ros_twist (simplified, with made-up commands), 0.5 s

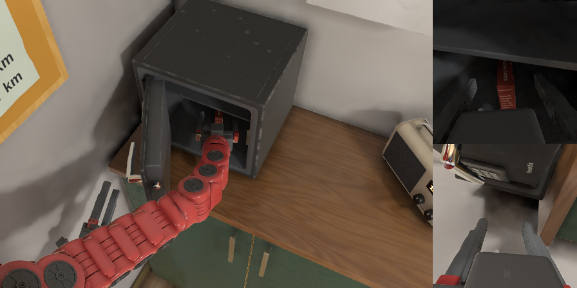R 506 289 68, 91 36 22, 25 -4 -97, 48. L 842 189 101, 81 51 -29, 53 -85 0, 80. Camera 206 -237 975, 50 34 -79, 57 -82 0

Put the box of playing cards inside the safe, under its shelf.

right_twist: {linear: {x: 0.000, y: 0.001, z: 0.000}, angular: {x: 0.00, y: 0.00, z: 0.00}}
right_gripper: {position: 0.048}
left_twist: {linear: {x: -0.146, y: -0.078, z: 0.023}, angular: {x: 0.00, y: 0.00, z: 0.00}}
left_gripper: {position: 0.080}
